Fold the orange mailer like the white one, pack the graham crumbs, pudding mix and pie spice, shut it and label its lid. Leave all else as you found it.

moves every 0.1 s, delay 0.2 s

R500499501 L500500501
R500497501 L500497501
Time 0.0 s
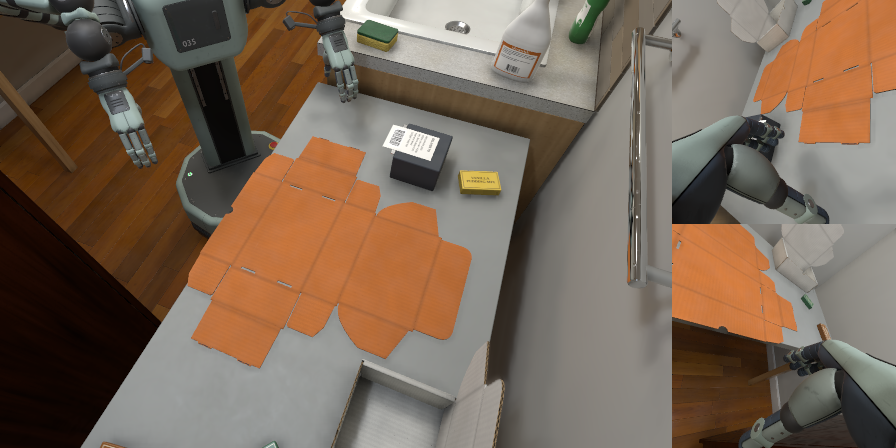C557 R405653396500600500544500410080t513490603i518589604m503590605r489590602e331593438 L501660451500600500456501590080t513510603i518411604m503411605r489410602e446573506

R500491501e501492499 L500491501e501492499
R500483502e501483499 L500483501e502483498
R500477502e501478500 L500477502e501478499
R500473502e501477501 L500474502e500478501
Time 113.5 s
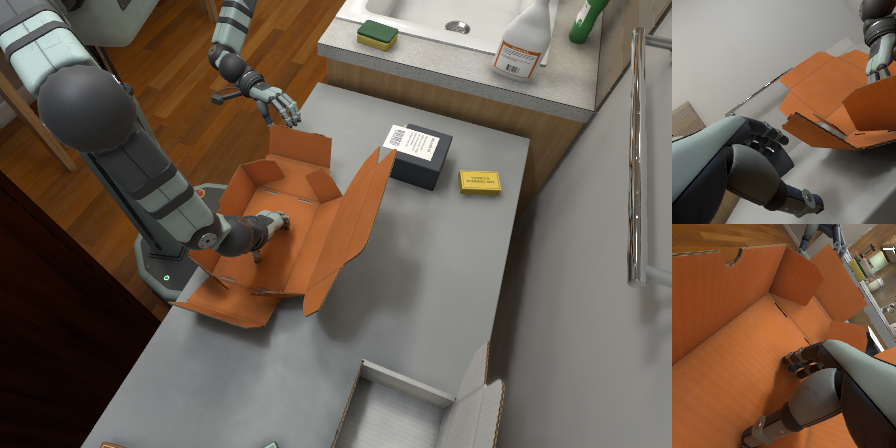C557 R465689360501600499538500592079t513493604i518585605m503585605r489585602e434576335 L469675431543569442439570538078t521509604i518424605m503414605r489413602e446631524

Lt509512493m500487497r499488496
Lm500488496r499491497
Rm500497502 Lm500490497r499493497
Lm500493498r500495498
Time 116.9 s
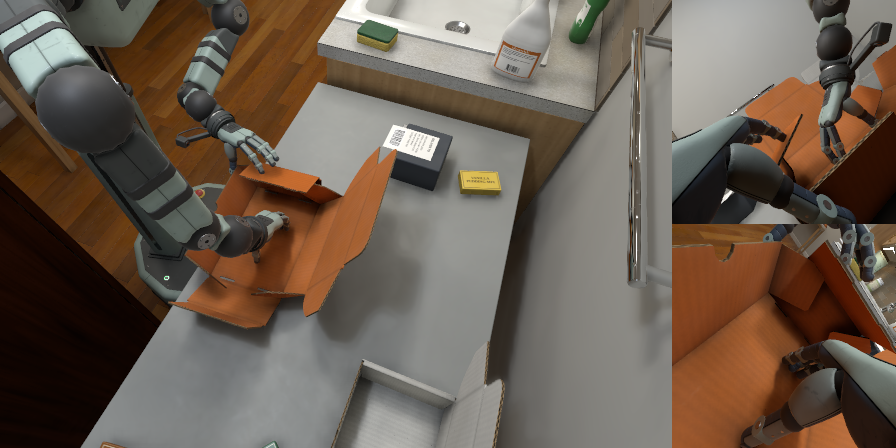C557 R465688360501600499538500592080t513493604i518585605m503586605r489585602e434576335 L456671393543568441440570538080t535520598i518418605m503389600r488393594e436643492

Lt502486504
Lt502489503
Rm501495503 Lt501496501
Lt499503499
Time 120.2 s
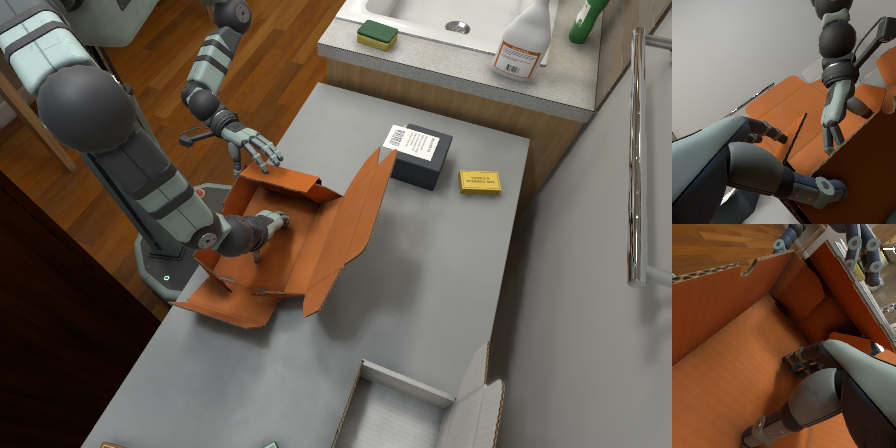C557 R465689360501600499538500592079t513493604i518585605m503585605r489585602e434576335 L459670393543569442439570538080t538505602i518422605m503389600r488393594e438642492

hold
L504501499
L505501499
L505501499
Rm501495503
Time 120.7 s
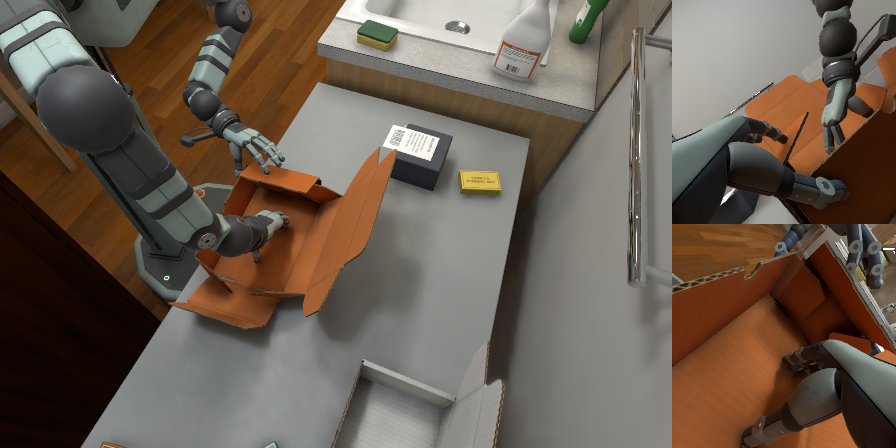C557 R465688360501600499538500592079t513493604i518585605m503586605r489585602e434576335 L460670392543569442439570538080t539506601i518422605m503389600r488393594e439642492

Li500501500
L502501499
R496507497t500502500m500497501r500498500
R496491497t500506500i500496500m500495500r500494500
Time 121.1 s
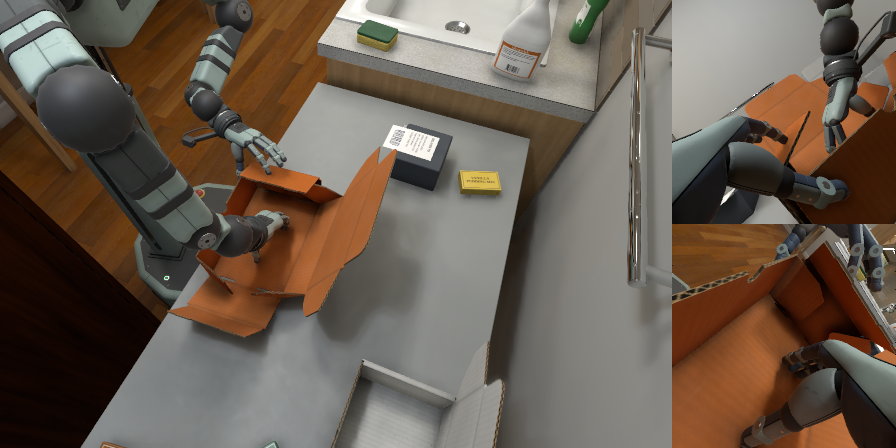C557 R465688360501600500538500592079t513493604i518585605m503585605r489585602e434576335 L460670392543569442439570538080t539506601i518422605m503389600r488393594e439642492

R496471498t500508500i500493500m500491500r500491500
R500455501t500510500i500490500m500490500r500490500
R498452502t500510500i500490500m500490500r500490500 Lt499499500i500503500
R498455499t500511500i500490500m500489500r500489500
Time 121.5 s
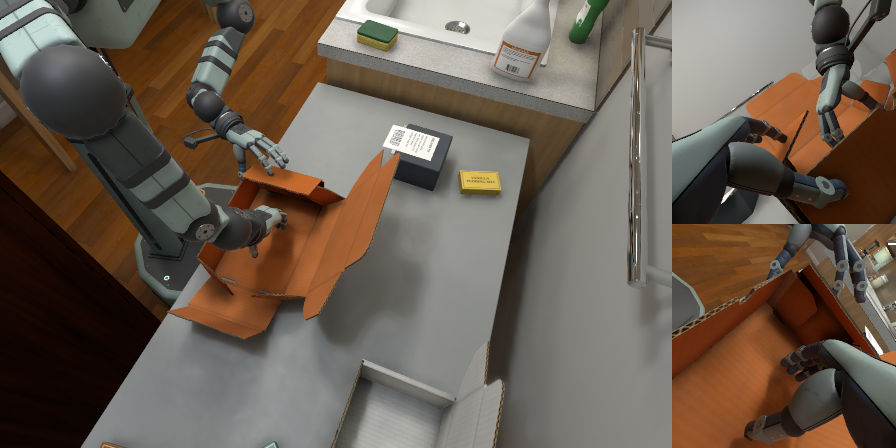C557 R465675359499600496538504592060t513503605i518576606m503576606r489575602e433564335 L461671392543569442439570538080t538505602i518421605m503389600r488393594e439642492

R499462493499500500500t500511500i500490500m500489500r500489500
R501475480497498497500t500510500i500490500m500495500r500495500 Lt498499501
R501487468494496495500t500503500i500496500m500495500r500495500
R501494460493495493500t500503500i500496500m500496500
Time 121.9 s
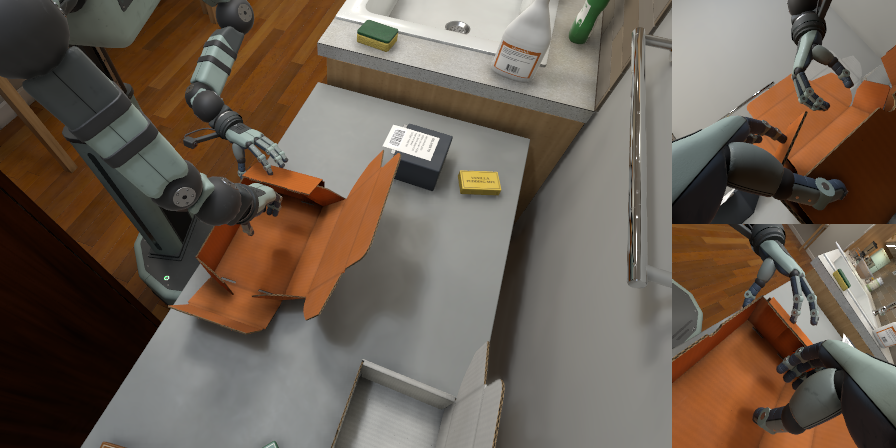C557 R465661352502600493537506593036t513515605i518564606m503565606r489564602e426550336 L461671392543569442439570538080t538505602i518421605m503389600r488393594e439642492

R501498458493495493500i500496499m500497499e489503492 Lt499499500
R501501458493496493500t501510498i500492499m500496499
R501503460493496493500t500501500i500499500m500499500
R502508470494497495500i500502500
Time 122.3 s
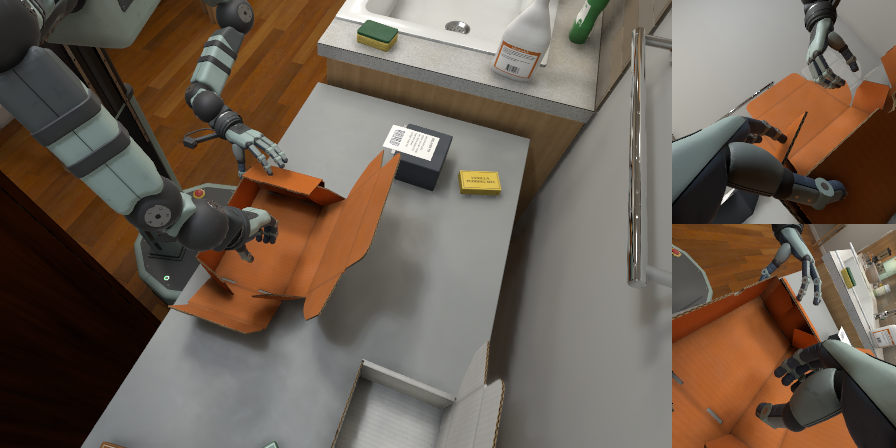C557 R466660333513598483531512594026t513521604i518558605m503561605r489561602e422550333 L461671392543569442439570538080t537505601i518421605m503389600r488393594e439642492

R502514482497498498500m500501500
R504519492499499499500
R505522497
R505523499
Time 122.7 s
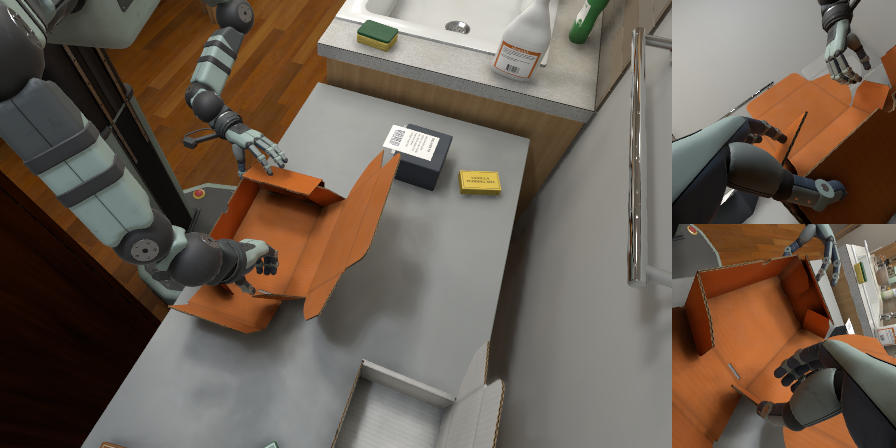C557 R468668325517596479529515595030t513518605i518561605m503561605r489561602e423557331 L461671392543569442439570538080t537505601i518421605m503389600r488393594e439642492

R504521500
R502513500
hold
hold
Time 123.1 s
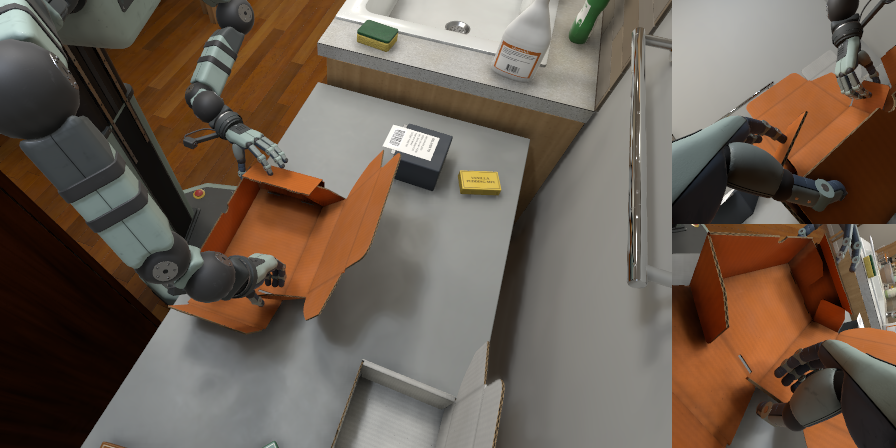C557 R470675325517596479529515594031t513518605i518561605m503561605r489561602e425566330 L461671392543569442439570538080t537505601i518421605m503389600r488393594e439642492

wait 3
R499499502
hold
hold
R499498501
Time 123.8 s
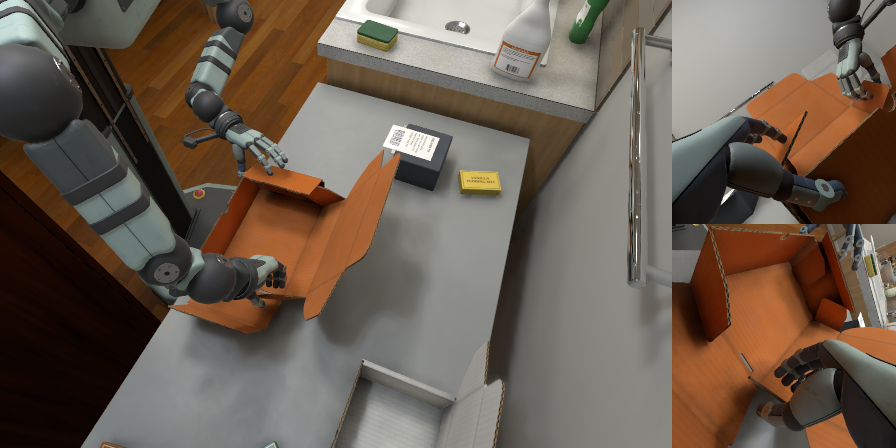C557 R470675325517596479529515594031t513518605i518561605m503561605r489561602e426566330 L461671392543569442439570538080t537505601i518421605m503389600r488393594e439642492

hold
R499499501
Rt500504500i500497500m500497500r500497500
Rt500506500i500496500m500495500r500495500
Rt500506500i500496500m500495500r500495500
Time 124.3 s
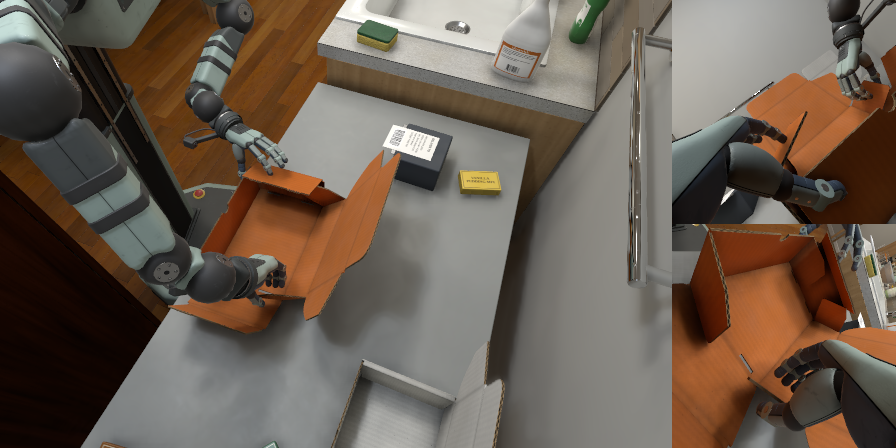C557 R470675325517596479529515594027t513519605i518560605m503560605r489560602e425566330 L461671392543569442439570538080t537505601i518421605m503389600r488393594e439642492

Rt500505500i500496500m500495500r500495500
Rt500504500i500496500m500495500r500495500
Rt500505500i500496500m500495500r500495500
Rt500505500i500496500m500495500r500495500
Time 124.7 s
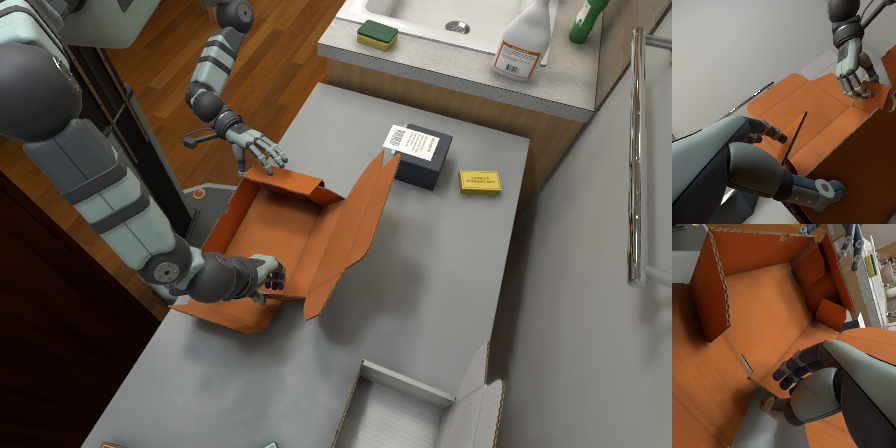C557 R470675325517596479529515594016t513525605i517555605m503553605r489553602e425566330 L461671392543569442439570538080t537505601i518421605m503389600r488393594e439642492

Rt500505500i500496500m500495500r500495500
Rt500505500i500495500m500495500r500495500
Rt500505500i500495500m500495500r500495500
Rt500501500i500495500r500499500
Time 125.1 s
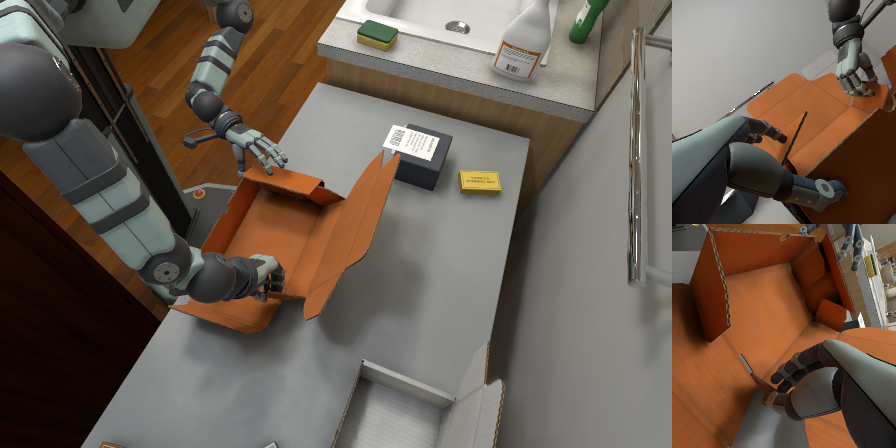C557 R470675325517596479529515594005t513530605i518549605m503548606r489548602e425566330 L461671392543569442439570538080t537505601i518421605m503389600r488393594e439642492

Ri500495500m500500499
Rt500501499i500495500m500500499
Rt500510497i500497499m500496499r501498499
Rt502522492i499492496m501493498r501497499
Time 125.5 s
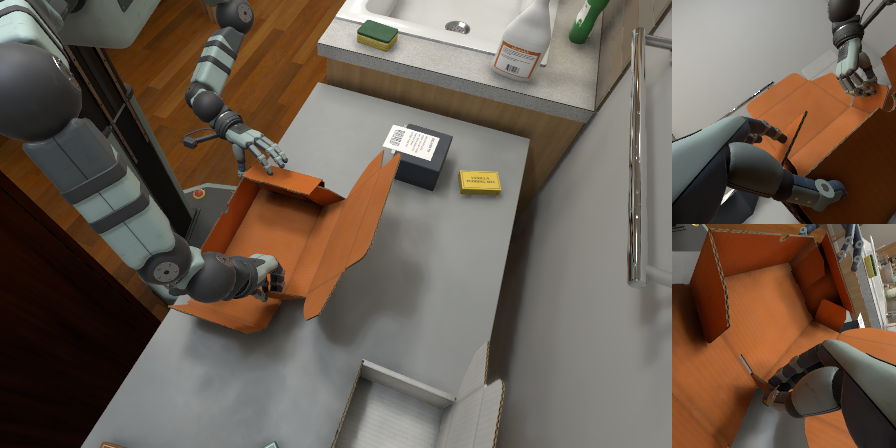C557 R470675325517596479529515595004t513530605i518545606m503548605r489548603e425566330 L461671392543569442439570538080t537505601i518421605m503389600r488393594e439642492

Rt504531485i499486492m501490495r501495498
Rt504530484i499484491m501488494
Rt504528485r500495498
Lt500499500
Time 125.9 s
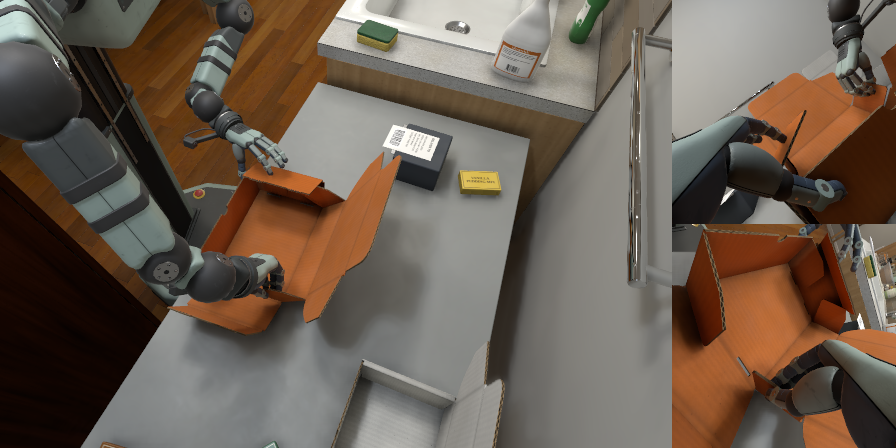C557 R470675325517596480529515595000t513535604i516545605m504546605r490546602e425566330 L461671392543569442439570538080t537505601i518420604m503389600r488393594e439642492

hold
Lt501499500
hold
R496501502499501498500
R491502505498501495500 Lt501499499
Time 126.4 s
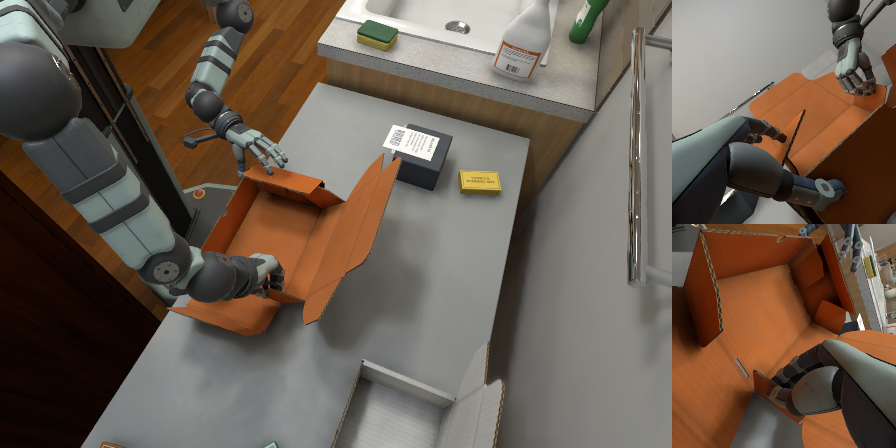C557 R470675325517596480529515595000t513535604i517545605m504546605r489546602e425566330 L461671392543569442439570538080t538504601i518420604m503389600r488393594e439642492

R488503508497500493500
R487505509497500493500
R487506509497500493500 Lt501499500
R488506509497500493500 Lt501498500
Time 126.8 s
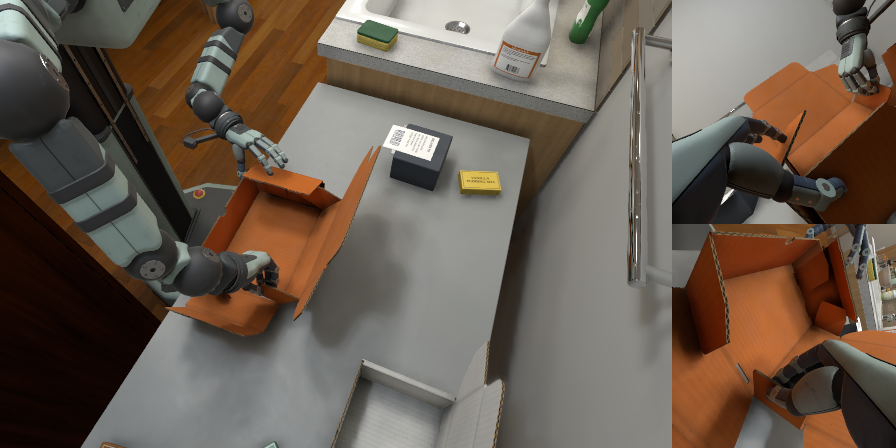C557 R466676328526594477530515594000t513535604i517545605m504545605r490544601e422564329 L461671392543569442439570538080t539504600i518420605m503389600r488393594e439642492

R488507509498500493500
R489508508498500493500t503527486r500499500
R489509508498500493500
R489510509498500493500t502526486i499482491r500500501
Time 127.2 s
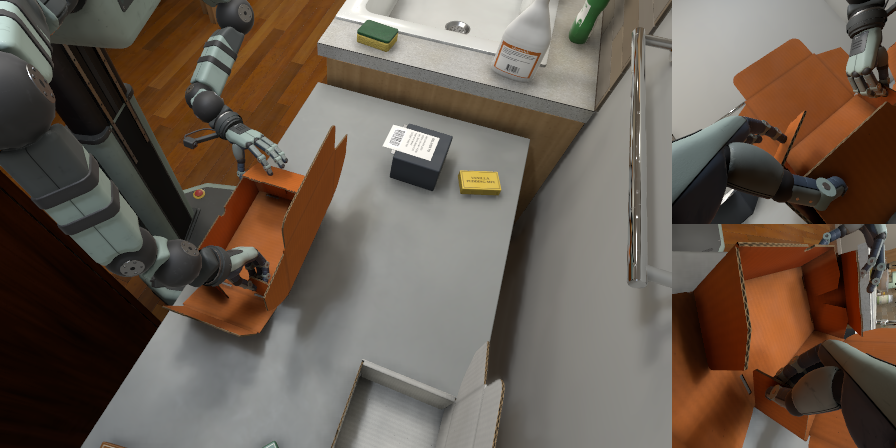C557 R462679331537589473532515594000t514535604i517546605m504544605r490543601e419566327 L461671392543569442439570538080t540503600i518421605m503389600r488393594e439642492

R492508507498500495500
R495504504r500498499
hold
R498501502501500500500
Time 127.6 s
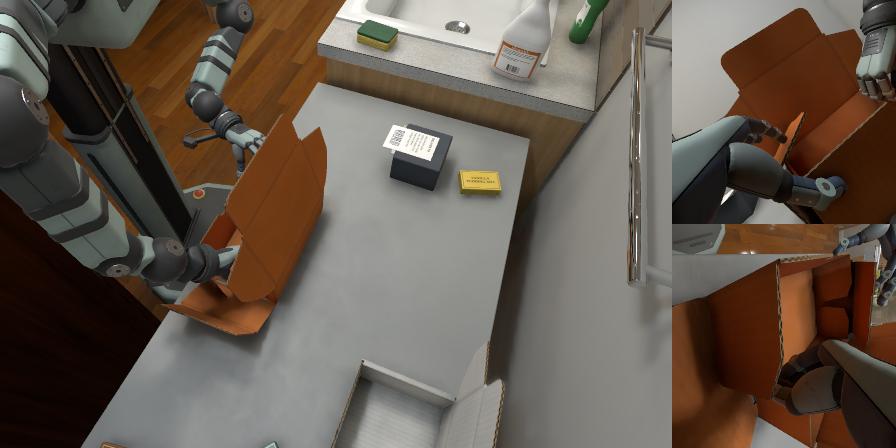C557 R460682333544585470533515593000t515535604i519546605m504543604r490543601e417570325 L461671392543569442439570538080t540504600i518421605m503389600r488393594e439642492

hold
hold
R498500502500500501500
L500500498500501500500
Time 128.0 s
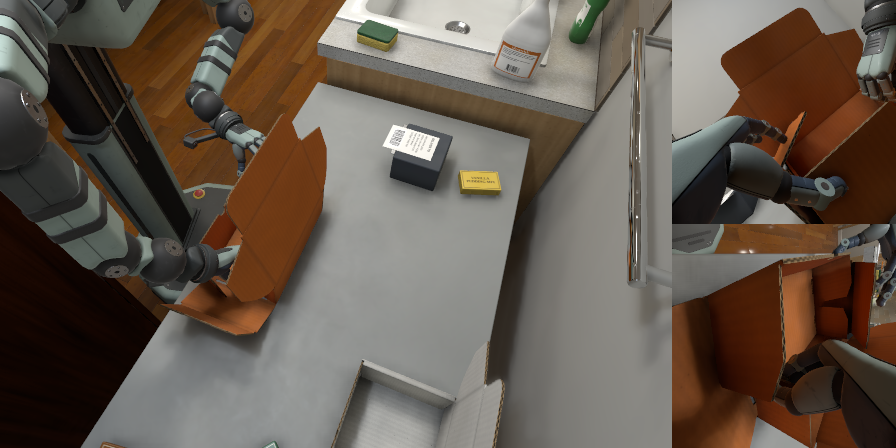C557 R460682333544585471533515593000t515535604i519546605m504543604r489542600e416570325 L461671392543569442439570538080t540504600i518421605m503389600r488393594e439642492

Rt500526486i497482491m500493496 L500500496500503500500
L500500495500504500500
L500500495500503500500
L500499497500502500500
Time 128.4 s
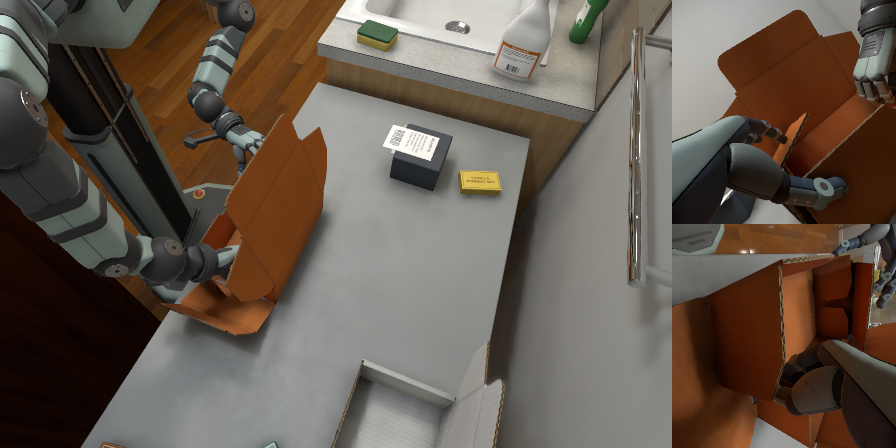C557 R460682333544585470534515593000t515535604i518546605m503543604r489542600e416570325 L461671390541569441441570541080t540504600i518422605m503389600r488393594e441641492

hold
R499500501
hold
Rt499525487i498481490 L499500500
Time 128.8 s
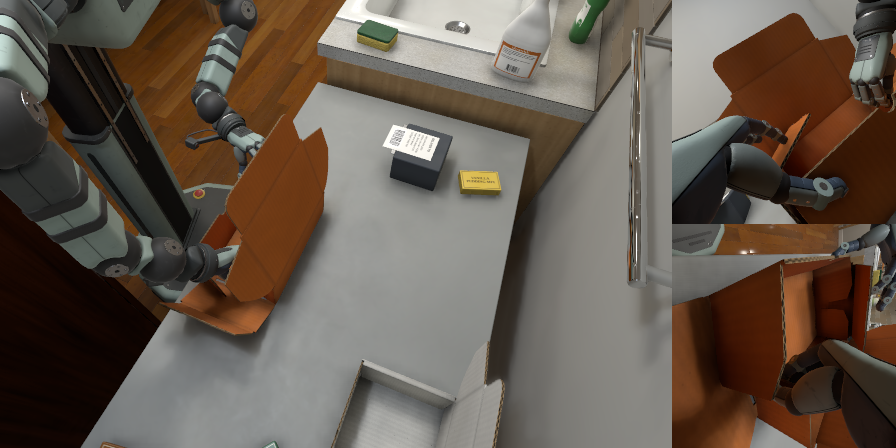C557 R460682333544585471534515593000t515536604i518546605m503543604r489541600e416570325 L461671389539570440441569542080t540504600i518422605m503389600r488393594e441640492

L499503500500499500500
L500507500
L500509500
L500510501500499501500
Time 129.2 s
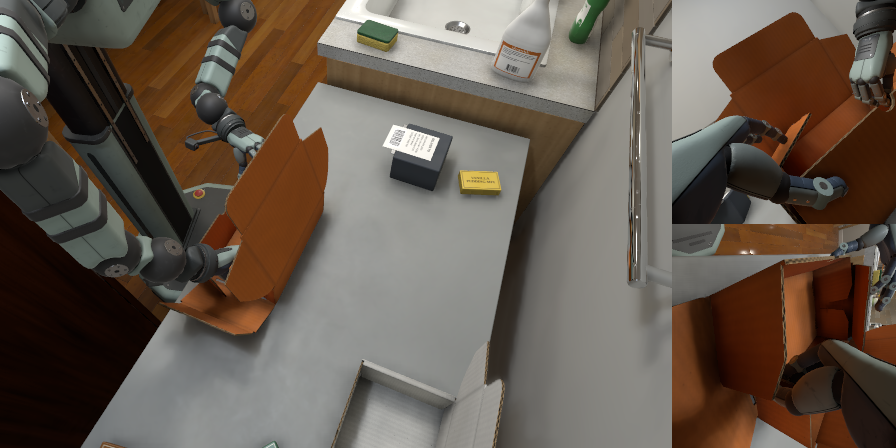C557 R460682333544585471534515593000t514536604i517546605m503543604r489541600e416570325 L461673389540569440441570541080t540503600i518422605m503389600r488393594e441641491

L501510501
L501509501t499499500e494503499
L501509501t498499500
L500509501t498499501
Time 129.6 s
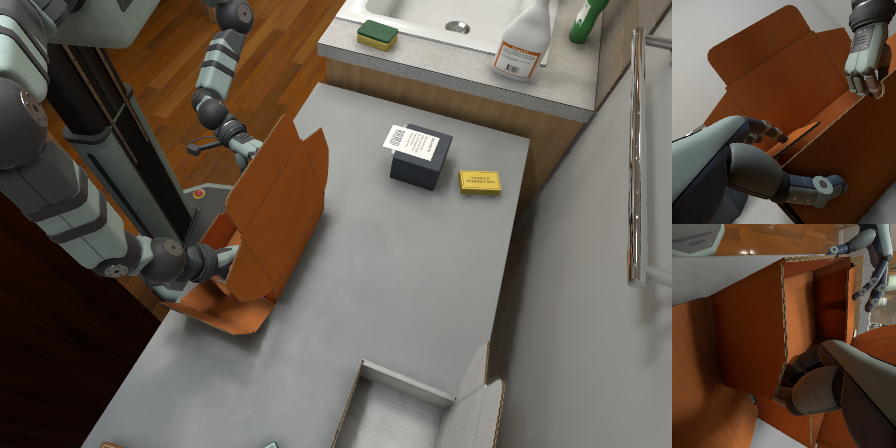C557 R460682333544585471534515593000t514535604i517546605m503543604r489541600e416570325 L461676389540570440440569541080t540502600i518422605m503389600r488393594e438642491

L500506500t498500501
Rt499525487i499480490m501493497r501498500
Lt499500500
hold
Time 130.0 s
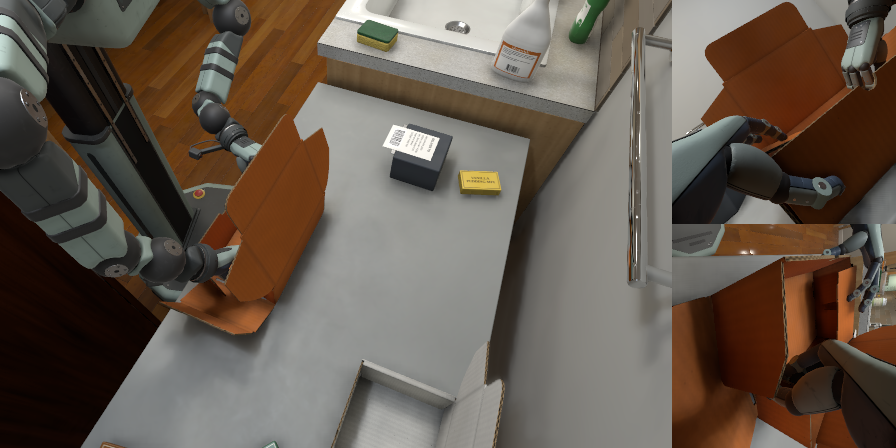C557 R460682333544585471534515593000t514535604i517546605m504543604r490541601e416570325 L461678389540569440441570540080t538502601i519419604m503389600r488393594e437642490

Lt490500503
Lt479499504
Rt498525487r500498499 Lt476501503
Lt475501501
Lt476499499
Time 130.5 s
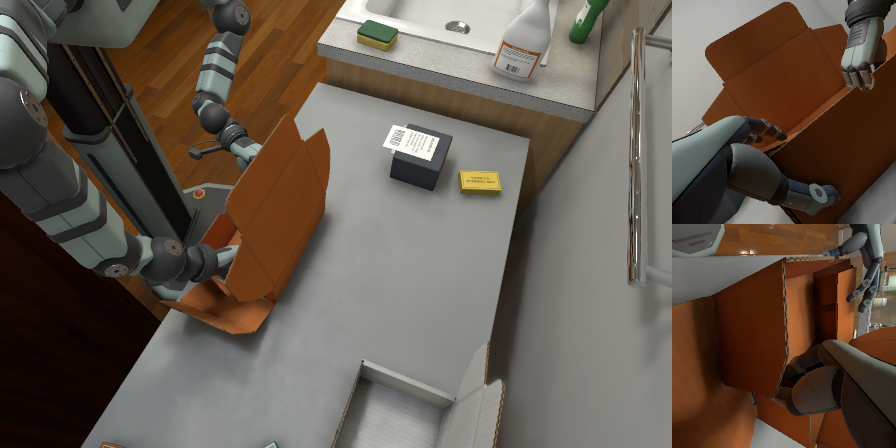C557 R460682333544585471533515593000t514535604i517546605m504543604r490541601e416570325 L462678389540569440440569540080t520505604i518418604m503389600r488393594e437642490

Lt476497497
Lt480498496
Lt491500498
Rm500494497r500497498
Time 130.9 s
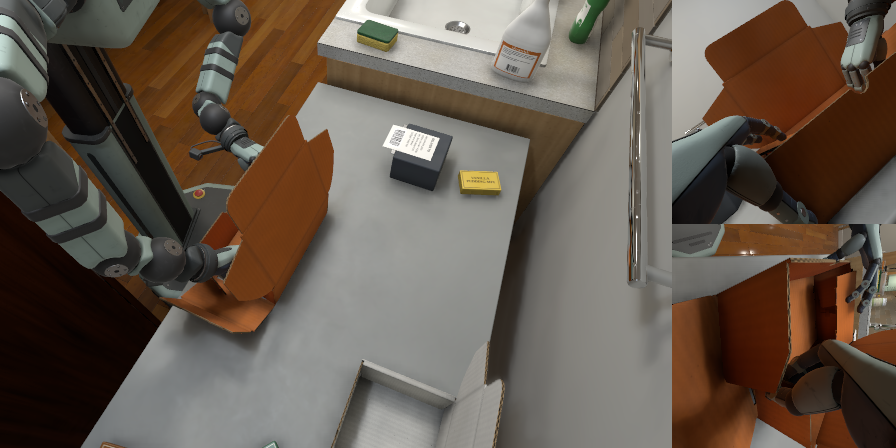C557 R460682333544585471533515593000t514535604i517546605m504543604r490541601e416570325 L462678389540570440440569540080t497507601i518418604m503389600r488393594e437642490

hold
Lt511504502
Lt509506500
Lt508505500
L499500501502501501500t506504500
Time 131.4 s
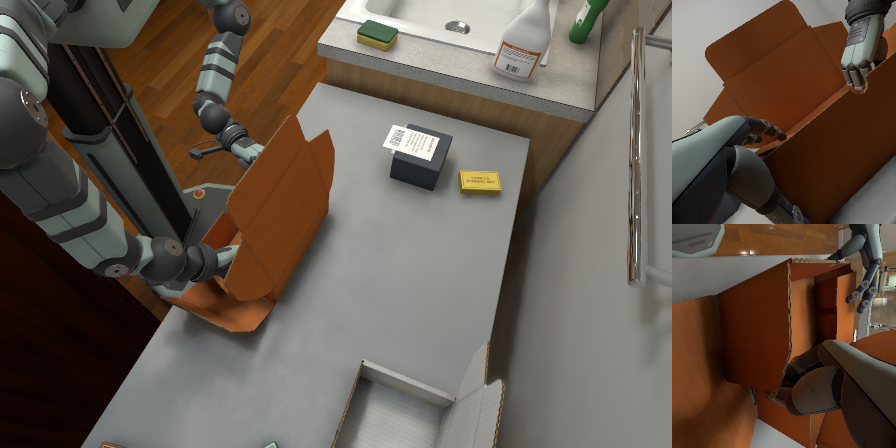C557 R460682333544585471533515593000t514535604i517546605m504543604r489540600e416570325 L462678389540570440440569540080t502512601i518418604m503389600r488393594e437642490

L500497502507504506500t503502500
L501494502513507512500t500500499
L501492503517508515500t498499500
L501492503518508515500e524482515
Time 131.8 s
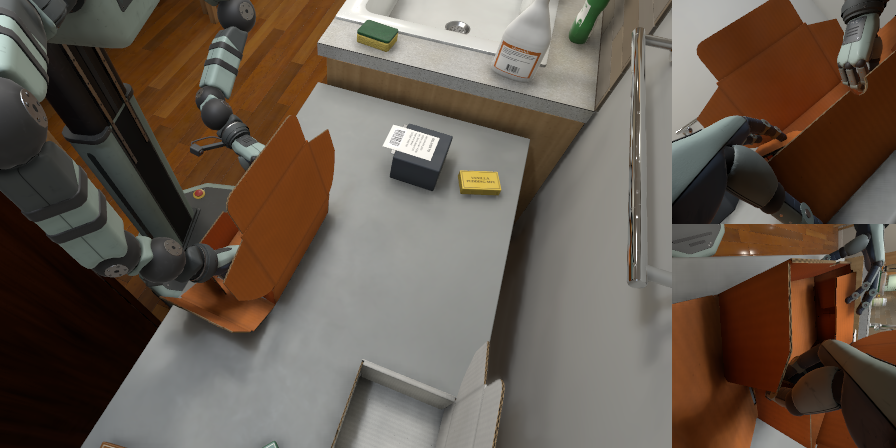C557 R460682333544585471533515593000t514535604i517546605m504543604r489540600e416570325 L462677389527581448436555554080t505514601i518419604m503389600r488393595e444639494

Rt498524487i499480489 L501493502516508514500e514488511
L500493502515508514500e508493505
L501494502515509512500e503497496
Rt497525487i498481490r501497499 L502495502516511509500e501499485
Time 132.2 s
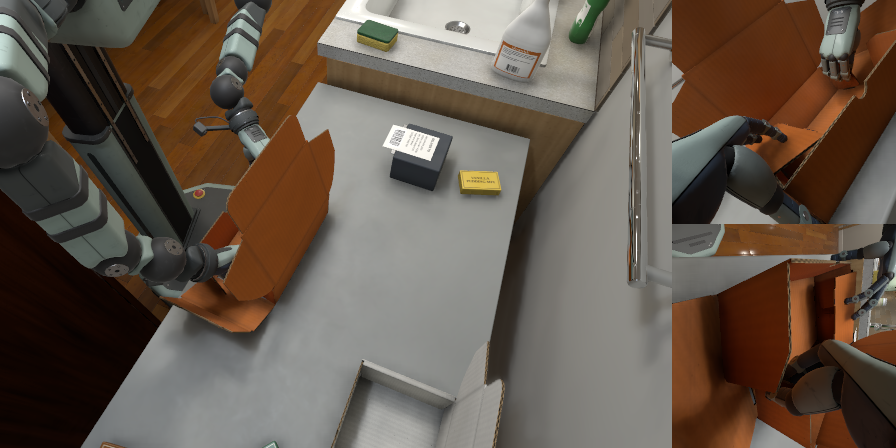C557 R460682333544585471533515593000t514535604i518545605m504543604r489540600e416570325 L462674391504595468434527571080t504514601i518421604m503389600r488393595e451633498

L502496502516512508500
L503496502517514509500
L503496502517516507500
L503497503513519503500
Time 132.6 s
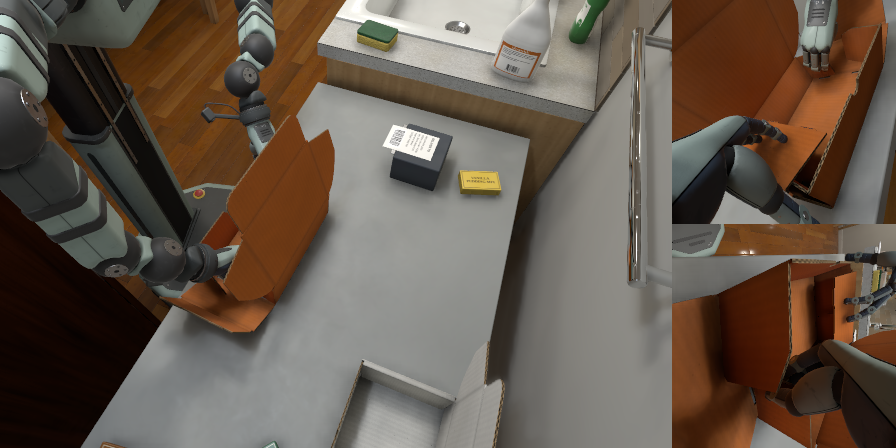C557 R460682333544585471534515593000t514535604i518545605m504543604r490540600e416570325 L464671391488599492447501585080t504514601i518421605m503389600r488393595e453631489

L503498503509522499500
L504499502507523497500e509482484
Ri498482490m500495498r501496498 L505500502503523496500e507486489
L505502502496522496500e505494502
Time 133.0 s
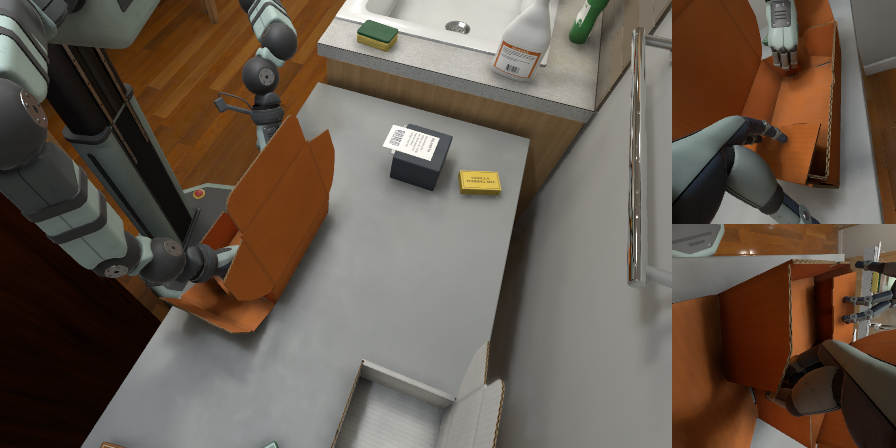C557 R460682333544585471534515593000t514535604i518545605m504543604r490540600e416570325 L466671392490599508478490597080t504514601i518421605m503389600r488393595e458622479

L506503503491520496500e504500512
L505504503488520496500e503502514
L505505502486519498500e501504513
L504506501483514501500e497508514
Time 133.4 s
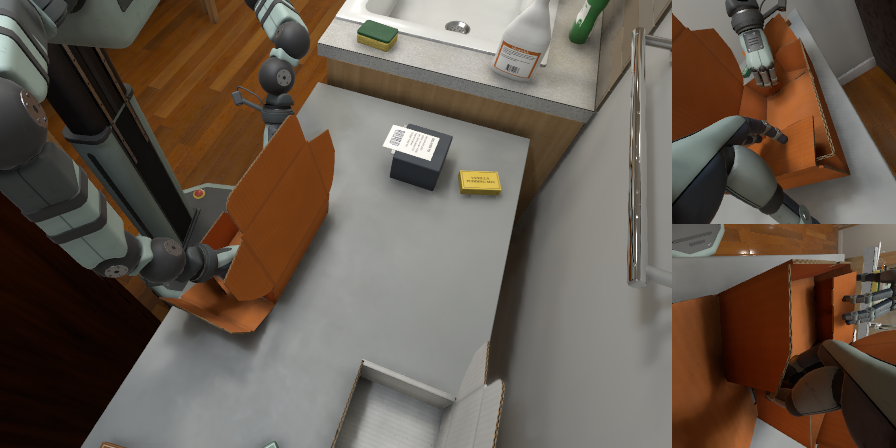C557 R460682333544585471534515593000t513535604i518545605m504543604r490540600e416570325 L469672392497600498505502600080t504514601i518422605m503389600r488393595e460621483

L503507501480511504500e494511514
L503508501479510505500
L503508501479510505500
L503508500479510505500e503495495
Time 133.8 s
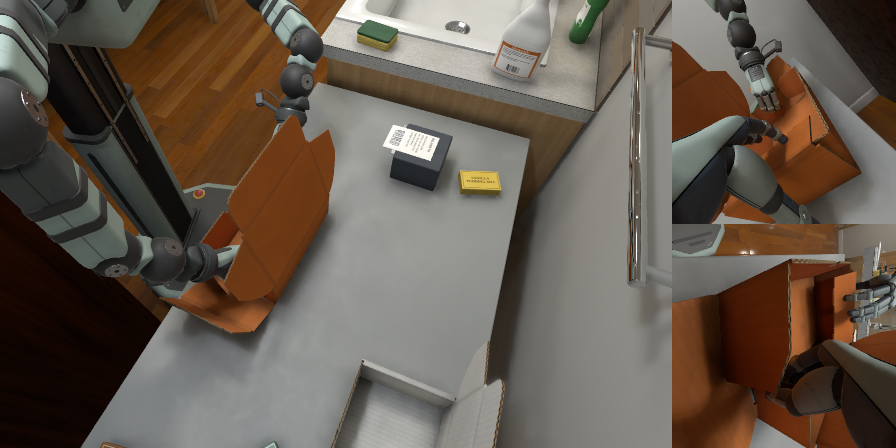C557 R460682333544585471533515593000t514535604i518545605m504543604r490540600e416570325 L470675392489594468526534590080t504514601i518422605m503389600r488393595e458625489

L502507500482508505500e505491490
L502503501490504503500
Rt497524488m500496498r501496497
L499500501
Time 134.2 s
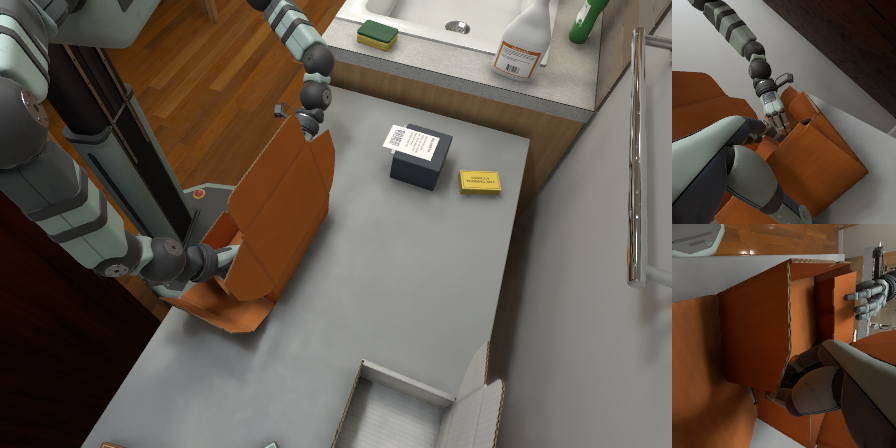C557 R460682333544585471533515593000t514535604i518545605m504543604r490540600e416570325 L471677391480585451532553578080t504514601i518421605m503389600r488393595e459623486

hold
Rt498515494i499489495m500498499r500498499 L499500502501500499500t508490504i500503501m500524506r502520508
Rt499503499i500498499m500499500r500499500 L500499504503502499500t508486504m500527506r502524508
Rt500499500i500501500m500501500r500501500 L501499507504503498500t507485502m500525503r501523505
Rr500501500 L501500507505502498500t503488500i500502500m500514500r500514501
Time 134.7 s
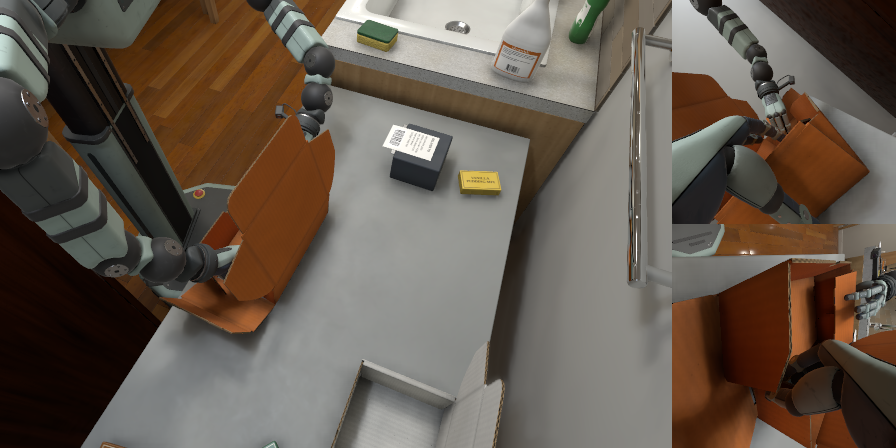C557 R460682333544585471533515593000t514534604i518545605m503543604r491540600e416570325 L471677391480585451532553579080t508509603i518421605m503402604r489403600e460622486

Ri500501500m500501500r500501500 L500501506506502497500t501491500m500510500r500511500e507490500
Rt500500499i500502500m500502500r500501500 L499503504509501496500t500502500i500504500m501500500r500506500
Rt500497499i500504500m500505500r500504500 L499505502510500496500t500499501i500506501m500501500r500501500
Rt500492499i500508500m500510500r500511501 Lr500501500
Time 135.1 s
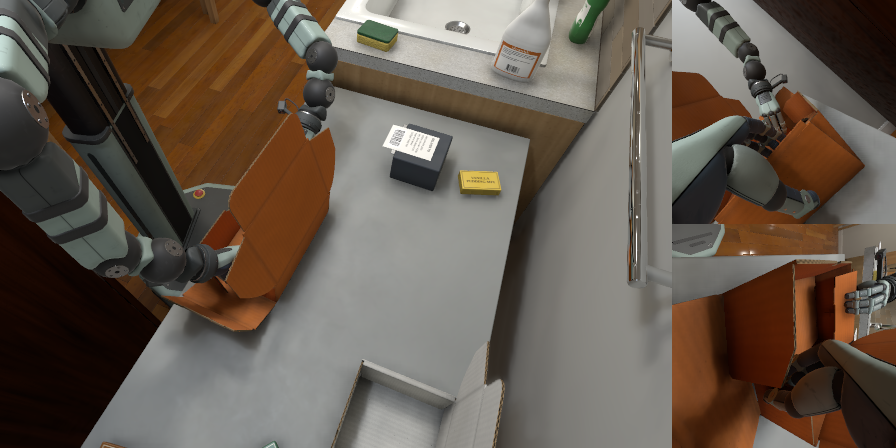C557 R460682333544585471533515593002t513531605i518547605m503545604r491542600e416570325 L472676393483590461537543582062t512494605i518420605m503419605r489422602e463618487

Rt499490500i500509501m500510501r499514501 Lt500494500i500509501m500504500
Rt499493501r499510501 L499501502
Ri500503500r499506501 Lr500502500
Rm500502500 Lt500497499i500507500m500503500
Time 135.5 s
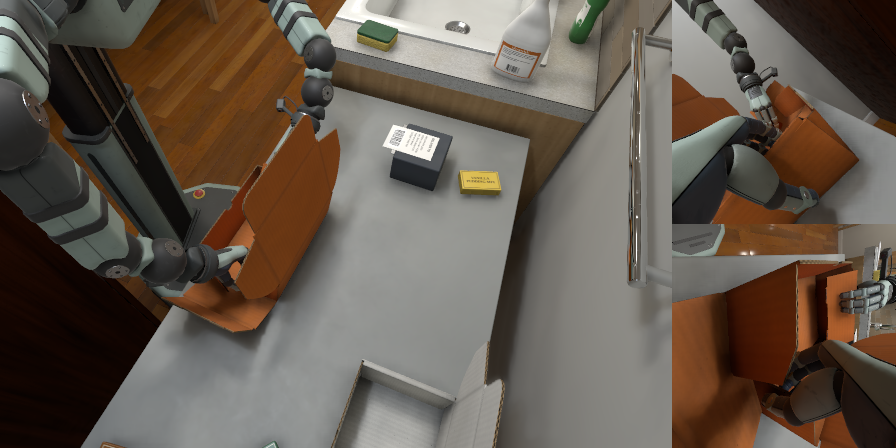C557 R460682333544585471533515593018t513524604i518555605m503554605r490553601e416570325 L472678393484592465538538584057t513492605i518423605m503421605r489423602e463617486

Lt500497500i500507500m500503500
Lt500497500i500508500m500504500r500501500
R499498501 Lt500496500i500508500m500504500r500501500
R495488504e494490499 Li500508500m500504500r500501500
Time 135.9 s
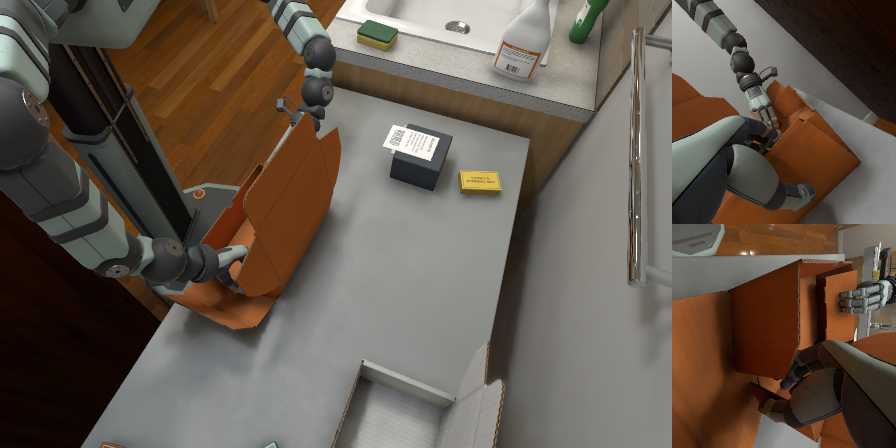C557 R460682333544585471533515593023t513521605i518557605m503557605r489557602e416570325 L472678394484592465538538584049t513488605i518428605m503425605r489425602e463617486

R490475506 Lt500496499i500507500m500504500r500501500
R487470507 L498501501502500499500t500496499i500507500m500504500r500501500
R487470507 L498501501505500498500t500496500i500507500m500504500r500501500
R490471508 L498502500506500497500t500497500i500507500m500503500r500501500
